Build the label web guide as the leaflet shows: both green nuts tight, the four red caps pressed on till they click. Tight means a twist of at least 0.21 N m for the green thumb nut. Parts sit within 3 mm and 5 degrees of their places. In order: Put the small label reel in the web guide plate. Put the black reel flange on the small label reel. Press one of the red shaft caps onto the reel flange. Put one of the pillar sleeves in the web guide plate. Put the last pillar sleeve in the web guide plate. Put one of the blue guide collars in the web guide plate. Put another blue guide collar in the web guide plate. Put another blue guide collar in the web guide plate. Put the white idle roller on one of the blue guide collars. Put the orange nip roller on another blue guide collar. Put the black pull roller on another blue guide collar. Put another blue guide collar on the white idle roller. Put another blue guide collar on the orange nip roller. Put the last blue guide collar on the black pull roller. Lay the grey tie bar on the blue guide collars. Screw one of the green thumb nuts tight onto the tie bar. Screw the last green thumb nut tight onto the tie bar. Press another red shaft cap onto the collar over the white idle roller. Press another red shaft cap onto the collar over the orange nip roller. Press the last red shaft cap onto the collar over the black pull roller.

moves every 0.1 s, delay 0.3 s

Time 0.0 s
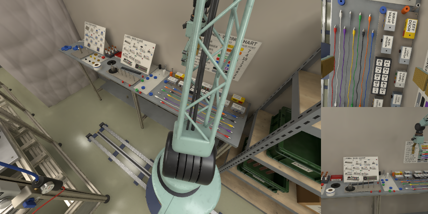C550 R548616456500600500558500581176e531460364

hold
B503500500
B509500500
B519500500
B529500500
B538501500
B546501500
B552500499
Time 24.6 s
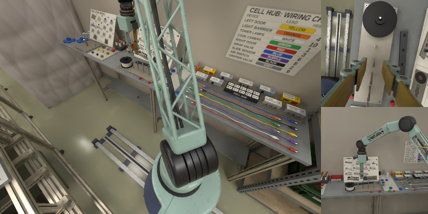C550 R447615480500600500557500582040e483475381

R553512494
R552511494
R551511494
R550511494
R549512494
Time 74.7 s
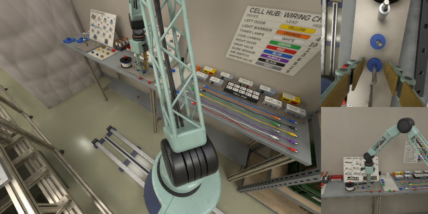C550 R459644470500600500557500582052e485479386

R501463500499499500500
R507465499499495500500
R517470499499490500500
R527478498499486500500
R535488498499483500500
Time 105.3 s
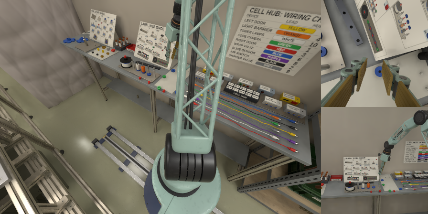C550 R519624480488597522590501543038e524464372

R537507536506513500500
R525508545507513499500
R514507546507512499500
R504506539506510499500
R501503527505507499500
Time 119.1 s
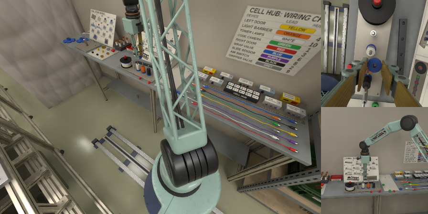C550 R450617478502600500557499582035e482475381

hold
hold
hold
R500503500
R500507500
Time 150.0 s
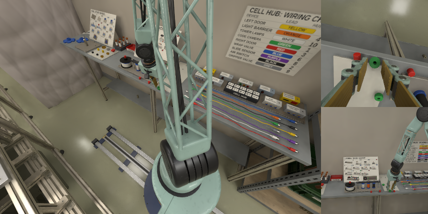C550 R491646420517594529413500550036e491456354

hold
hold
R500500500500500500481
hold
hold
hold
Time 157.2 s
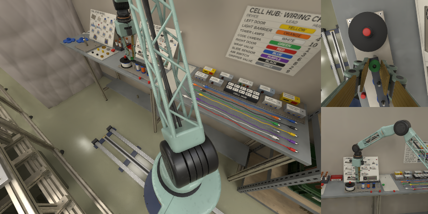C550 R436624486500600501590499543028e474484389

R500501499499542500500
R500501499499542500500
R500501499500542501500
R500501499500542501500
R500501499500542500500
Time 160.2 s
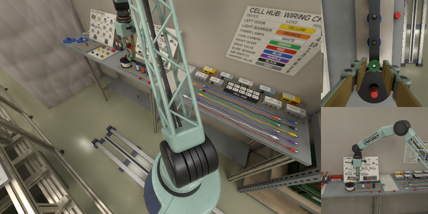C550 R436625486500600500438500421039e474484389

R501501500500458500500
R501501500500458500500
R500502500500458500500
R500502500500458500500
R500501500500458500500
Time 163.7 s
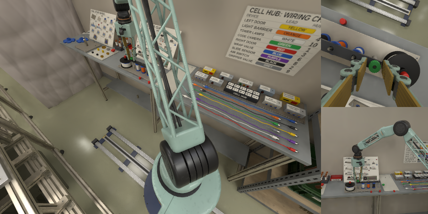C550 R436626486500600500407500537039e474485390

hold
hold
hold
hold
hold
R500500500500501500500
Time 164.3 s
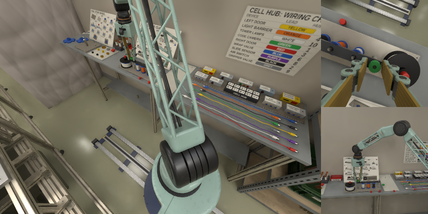C550 R436626486500600500407500537028e474485390

R500500500500514500500
R500500500500530500500
R500500500500540500500
R500500500500542500500
R500500500500542500500
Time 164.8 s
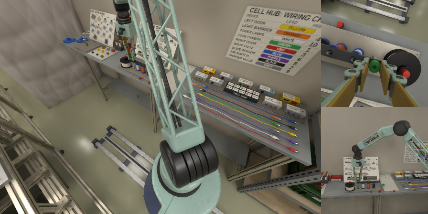C550 R436626486500600500417500556028e474485390

R500500500500542500500
R500500500500542500500
R500500500500542500500
R500500500500543500500
R500500500500542500500
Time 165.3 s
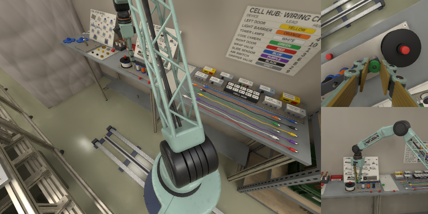C550 R436626486500600500480500598028e474485390

R500500500500542500500
R500500500500542500500
R500500500500542500500
R500500500500542500500
R500500500500542500500
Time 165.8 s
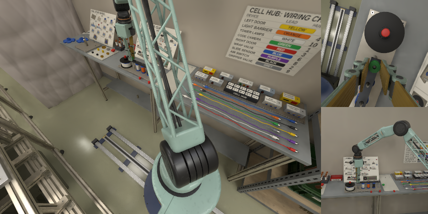C550 R436626486500600500555500583028e474485390

R500500500500542500500
R500500500500542500500
R500500500500542500500
R500500500500542500500
R500500500500542500500
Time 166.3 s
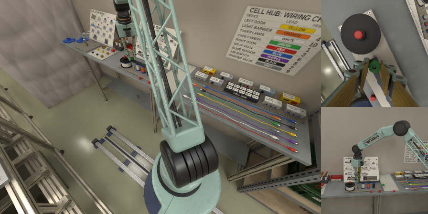C550 R436626486500600500598500521028e474485390

R500500500500542500500
R500500500500542500500
R500500500500542500500
R500500500500542500500
R500500500500542500500
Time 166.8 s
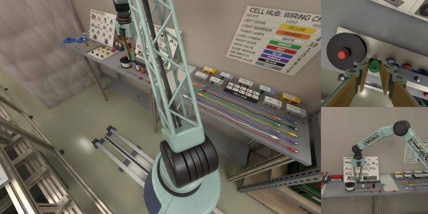C550 R436626486500600500584500446028e474485390

R500500500500542500500
R500500500500542500500
R500500500500542500500
R500500500500542500500
R500500500500542500500
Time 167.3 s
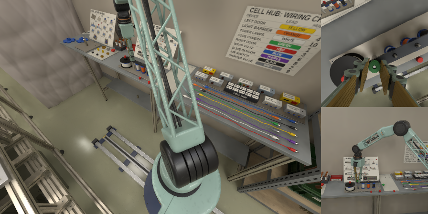C550 R436626486500600500522500402028e474485390

R500500500500542500500
R500500500500542500500
R500500500500542500500
R500499500500539500500
R500499500500525500500
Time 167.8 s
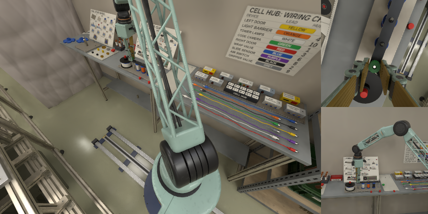C550 R436626486500600500454500411028e474485390

hold
hold
R500499500500500500500
hold
R500499500500500500511
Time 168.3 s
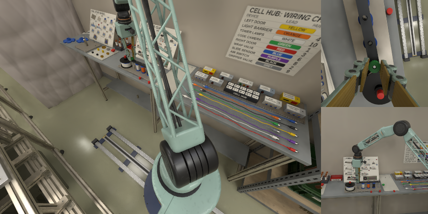C550 R436626486500600500419500441028e474485390

hold
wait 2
R500501500500497500500
R500501500500483500500
R500500500500467500500
R500500500500459500500
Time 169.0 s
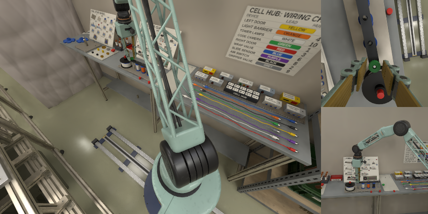C550 R436626486500600500420500440039e474485390

R500500500500458500500
R500500500500458500500
R500500500500458500500
R500500500500458500500
R500500500500458500500
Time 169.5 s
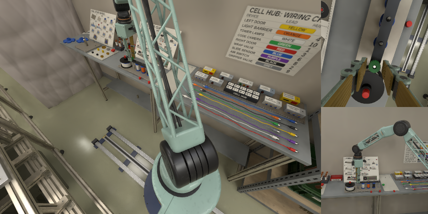C550 R436626486500600500470500405039e474485390

R500500500500458500500
R500500500500458500500
R500500500500458500500
R500500500500458500500
R500500500500458500500
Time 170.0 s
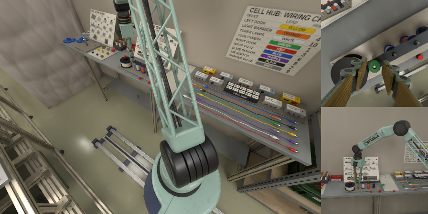C550 R436626486500600500539500408039e474485390

R500500500500458500500
R500500500500458499500
R500500500500458499500
R500500500500458500500
R500500500500458500500
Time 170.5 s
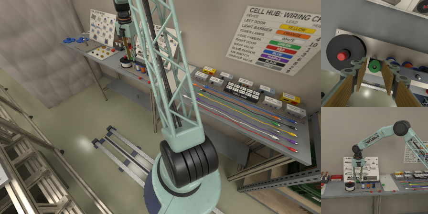C550 R436626486500600500595500469039e474485390

R500500500500458500500
R500500500500458500500
R500500500500458500500
R500500500500458500500
R500500500500458500500
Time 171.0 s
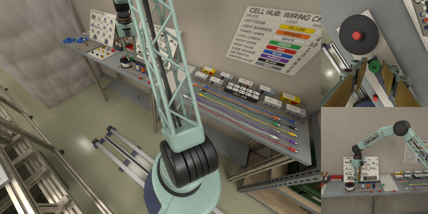C550 R436626486500600500589500545039e474485390

R500500500500458500500
R500500500500458500500
R500500500500458500500
R500500500500458500500
R500500500500458500500
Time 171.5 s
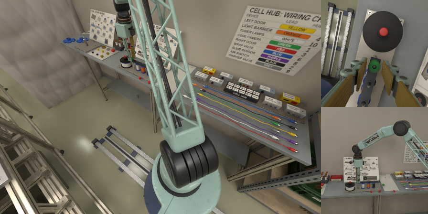C550 R436626486500600500532500595039e474485390

R500500500500458500500
R500500500500458500500
R500500500500458500500
R500500500500458500500
R500500500500458500500
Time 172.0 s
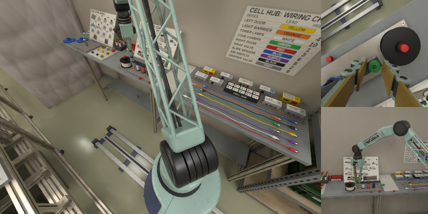C550 R436626486500600500456500590039e474485390

R500500500500463500500
R500500500500479500500
hold
hold
hold
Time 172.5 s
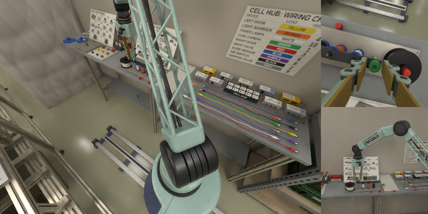C550 R436626486500600500408500539039e474485390

R500500500500500500461
hold
hold
hold
hold
hold
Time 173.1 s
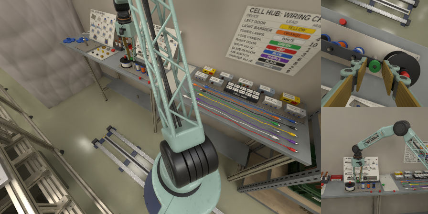C550 R436626486500600500407500537031e474485390

R500500500500505500500
R500500500500521500500
R500500500500535500500
R500500500500542500500
R500500500500542500500
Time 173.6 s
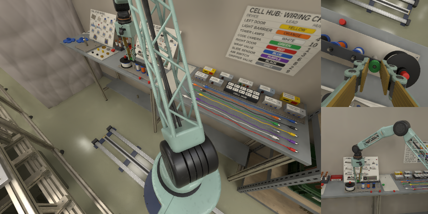C550 R436626486500600500410500543028e474485390

R500500500500542500500
R500500500500542500500
R500500500500542500500
R500500500500542500500
R500500500500542500500
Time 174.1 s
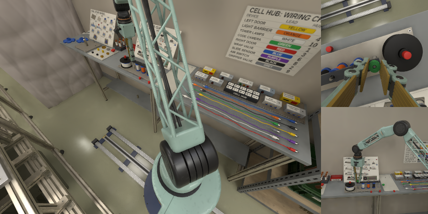C550 R436626486500600500465500594028e474485390

R500500500500542500500
R500500500500542500500
R500500500500542500500
R500500500500542500500
R500500500500542500500
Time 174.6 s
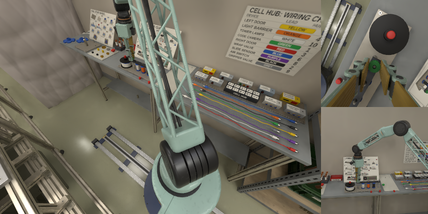C550 R436626486500600500541500591028e474485390

R500500500500541500500
R500500500500541500500
R500500500500542500500
R500500500500542500500
R500500500500542500500
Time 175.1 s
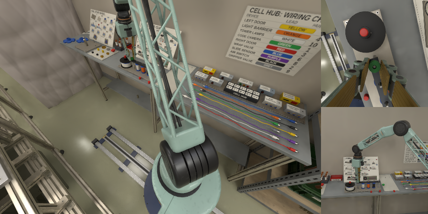C550 R436626486500600500593500537028e474485390

R500500500500542500500
R500500500500542500500
R500500500500542500500
R500500500500542500500
R500500500500542500500
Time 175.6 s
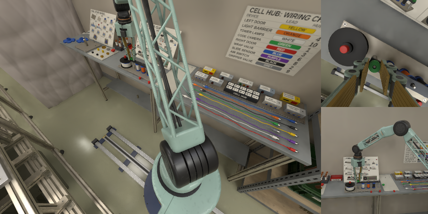C550 R436626486500600500595500469028e474485390

R500500500500542500500
R500500500500542500500
R500499500500542500500
R500499500500542500500
R500499500500542500500
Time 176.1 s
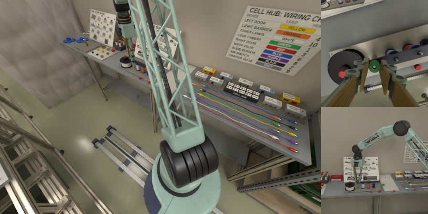C550 R436626486500600500539500408028e474485390

R500499500500542500500
R500499500500542500500
R500499500500542500500
R500499500500542500500
R500499500500534500500
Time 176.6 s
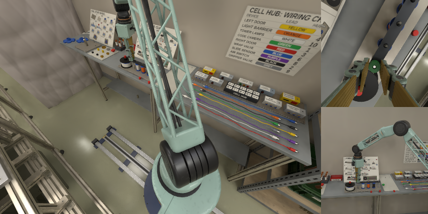C550 R436626486500600500470500405028e474485390

R500499500500518500500
hold
hold
hold
hold
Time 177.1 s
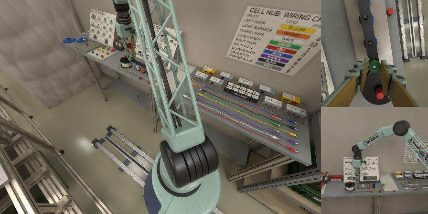C550 R436626486500600500420500440028e474485390

hold
R500498500
hold
hold
R500498500500500500511
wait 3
R500501500500493500500
R500501499500476500500
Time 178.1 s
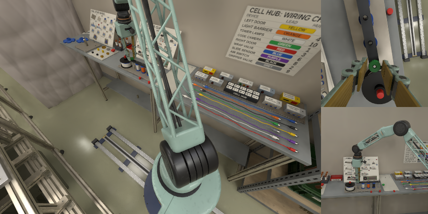C550 R436626486500600500420500440039e474485390

R500500499500463500500
R500500500500458500500
R501500500500458500500
R500500500500458500500
R500500500500458500500
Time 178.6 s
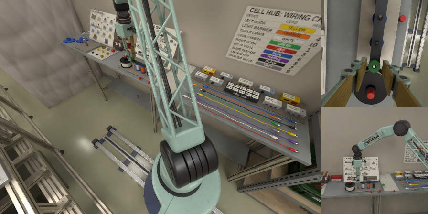C550 R436626486500600500448500415039e474484389

R500500500500458500500
R500500500500458500500
R500500500500458500500
R500500500500458500500
R500500500500458500500
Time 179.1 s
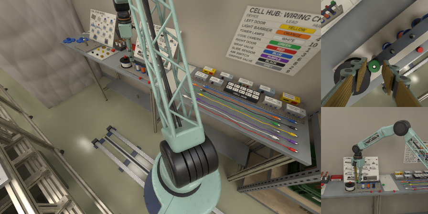C550 R436626486500600500531500405039e474484389

R500500500500458500500
R500500500500458499500
R500500500500458499500
R500500500500459500500
R500500500500458500500
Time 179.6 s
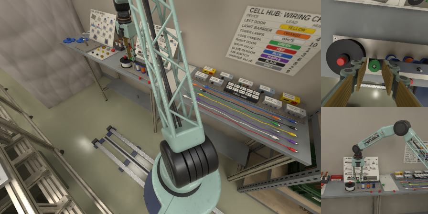C550 R436626486500600500589500454039e474484389

R500500500500458500500
R500500500500458500500
R501500500500458500500
R500500500500458500500
R499500500500458500500
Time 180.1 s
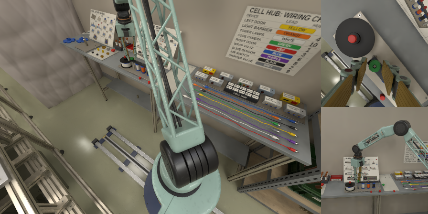C550 R436626486500600500596500529039e474484389

R500500500500458499500
R500500500500458499500
R500500500500458500500
R500500500500459500500
R500500500500459500500
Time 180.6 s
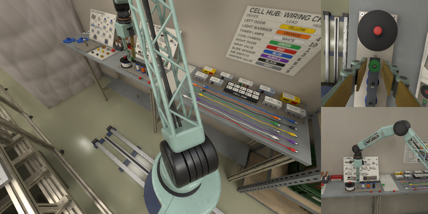C550 R436626486500600500548500588039e474484389

R500500500500458500500
R500500500500458500500
R500500500500458500500
R500500500500458500500
R500500500500458500500
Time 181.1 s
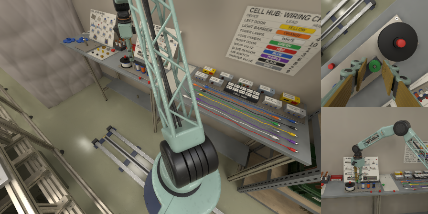C550 R436626486500600500473500596039e474484389

R500500500500458500500
R500500500500459500500
R500500500500469500500
R500500500
R500500500500497500500
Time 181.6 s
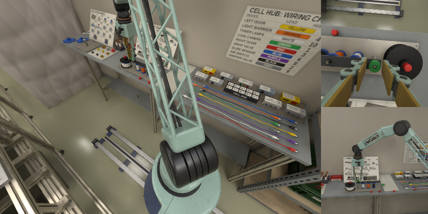C550 R436626486500600500413500549039e474484389

hold
R500500500500500500461
hold
hold
hold
R500500500500501500500
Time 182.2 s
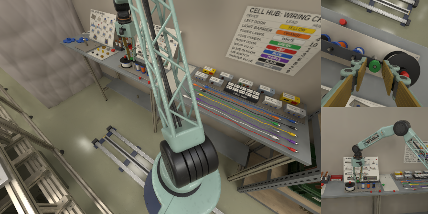C550 R436626486500600500407500537038e474484390

R500500500500511500500
R500500500500528500500
R500500500500539500500
R500500500500542500500
R500500500500542500500
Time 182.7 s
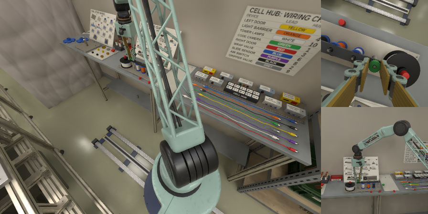C550 R436626486500600500410500543028e474484390

R501500500500542500500
R501500500500542500500
R501500500500542500500
R500500500500542500500
R500500500500542500500
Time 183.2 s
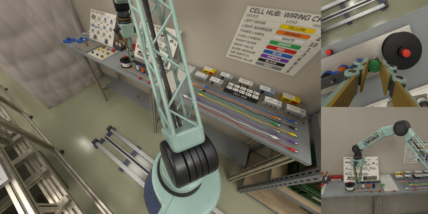C550 R436626486500600500463500593028e474484390

R500500500500542500500
R501500500500542500500
R501500500500542500500
R501499500500542500500
R500499500500542500500
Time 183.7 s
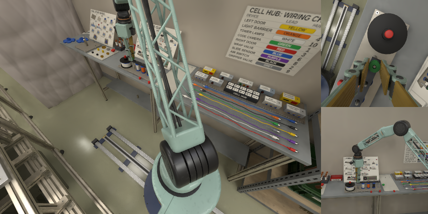C550 R436626486500600500546500589028e474485390

R500499499500541500500
R500499499500541500500
R501499500500542500500
R501499500500542500500
R501499500500542500500
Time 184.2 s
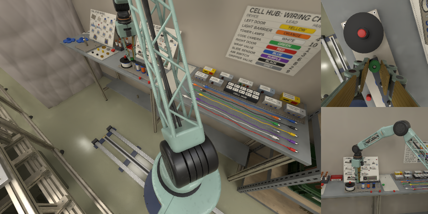C550 R436626486500600500595500531028e474485389

R500499499500542500500
R500499499500542500500
R500499499500542500500
R500499500500542500500
R500499500500542500500
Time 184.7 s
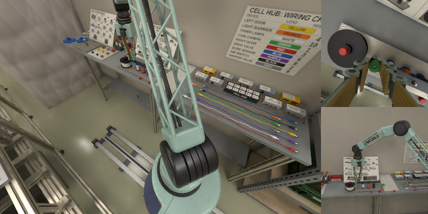C550 R436626486500600500590500456028e474485390

R500499500500542500500
R500499500500542500500
R500499500500542500500
R500499500500543500500
R500499500500543500500
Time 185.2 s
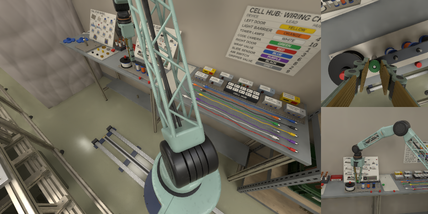C550 R436626486500600500533500406028e474485390

R500499500501542500500
R500499500501542500500
R500499500500542500500
R500499500500541500500
R500499500500528500500
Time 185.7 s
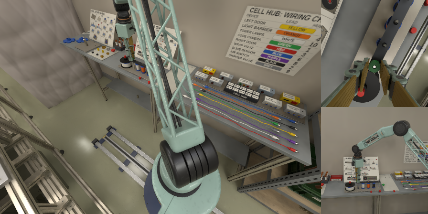C550 R436626486500600500464500407028e474485390

hold
hold
R500499500501500500500
hold
hold
